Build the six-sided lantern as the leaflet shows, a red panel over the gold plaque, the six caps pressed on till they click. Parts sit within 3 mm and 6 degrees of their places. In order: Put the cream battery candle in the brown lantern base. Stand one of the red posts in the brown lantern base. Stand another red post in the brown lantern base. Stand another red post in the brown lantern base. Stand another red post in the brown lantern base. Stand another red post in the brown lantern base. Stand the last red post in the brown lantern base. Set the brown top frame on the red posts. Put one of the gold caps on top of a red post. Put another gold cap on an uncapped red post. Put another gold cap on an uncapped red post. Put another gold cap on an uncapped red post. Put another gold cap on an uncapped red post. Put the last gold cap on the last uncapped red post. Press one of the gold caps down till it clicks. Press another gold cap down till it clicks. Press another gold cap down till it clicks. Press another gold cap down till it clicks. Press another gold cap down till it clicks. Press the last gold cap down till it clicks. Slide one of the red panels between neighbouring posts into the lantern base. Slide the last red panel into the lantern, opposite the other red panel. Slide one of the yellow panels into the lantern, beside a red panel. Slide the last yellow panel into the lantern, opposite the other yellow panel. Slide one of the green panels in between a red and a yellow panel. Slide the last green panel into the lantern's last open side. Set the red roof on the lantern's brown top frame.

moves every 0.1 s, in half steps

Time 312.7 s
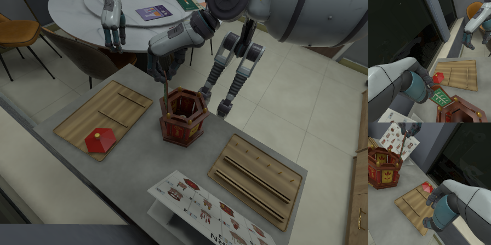C558 R442613415500600500482500402038t522529653i534587655m509588655e439550556 L494591349493600499598507519000t521453652i533434654m509434654e633520322

L500520500
L500512500
hold
hold
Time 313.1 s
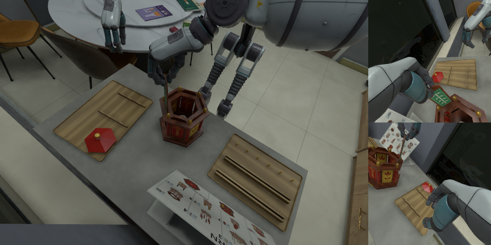C558 R442613415500600500482500402038t522529653i534587655m509588655e439549556 L494594349493600499598507519000t521453652i533434654m509434654e633520322

hold
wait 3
L500510500
L503522499501500503500
L504542499501500504500
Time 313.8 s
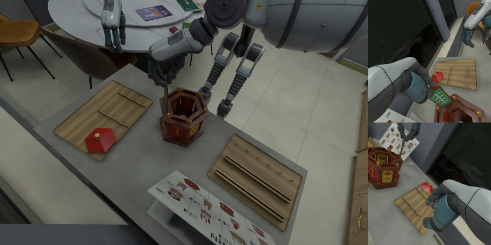C558 R442613416500600500482500402038t522529653i534587655m509588655e439549556 L494595350493600500598507519000t521453652i533434654m509434654e633521322

L505556498501500504500
L505576498e499542491
L503584499e490546492
L500586500e490548492
